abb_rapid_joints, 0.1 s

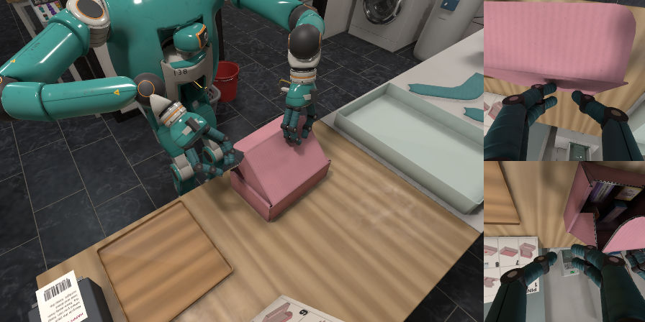R joints 69 71 -56 120 47 -55 -28, 567 -175 983, 70 28 -65, -27 96 12, 21, tips 0 -20 145, 12 18 147, -12 18 146. L joints 86 33 -49 76 67 -90 -34, 607 50 971, 25 -14 -96, -2 99 -15, 22, tips 0 20 145, 12 -20 147, -12 -18 147. Torso joints 465. Base. Camera 932 -398 1480, -52 40 -75, 63 78 -2
T_ROB_R: MoveAbsJ [69.1,71.3,-55.5,119.8,47.0,-55.2,-27.7], vmax, fine, tool0;
T_ROB_R: g_MoveTo 21.1;
T_ROB_R: Set_thumb [0.0,-19.9,145.2];
T_ROB_R: Set_index [11.5,18.2,146.8];
T_ROB_R: Set_middle [-11.5,18.4,146.3];
T_ROB_L: MoveAbsJ [86.1,33.3,-49.2,75.7,66.6,-90.4,-34.2], vmax, fine, tool0;
T_ROB_L: g_MoveTo 21.7;
T_ROB_L: Set_thumb [0.0,19.9,145.5];
T_ROB_L: Set_index [11.5,-19.6,146.8];
T_ROB_L: Set_middle [-11.5,-18.2,146.7];
Set_torso [465.1];
Set_base [0.0,0.0,0.0];

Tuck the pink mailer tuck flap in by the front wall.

T_ROB_R: MoveAbsJ [76.5,65.6,-52.0,110.9,66.6,-66.4,-38.2], vmax, fine, tool0;
T_ROB_R: Set_thumb [0.0,-19.6,145.2];
T_ROB_R: Set_index [11.5,18.3,146.7];
T_ROB_R: Set_middle [-11.5,18.5,146.2];
T_ROB_L: MoveAbsJ [86.1,33.3,-49.2,75.7,66.6,-90.3,-34.2], vmax, fine, tool0;
T_ROB_L: g_MoveTo 21.3;
T_ROB_L: Set_thumb [0.0,19.8,145.5];
T_ROB_L: Set_index [11.5,-18.7,146.9];
T_ROB_L: Set_middle [-11.5,-18.1,146.7];
Set_base [0.2,0.1,0.0];
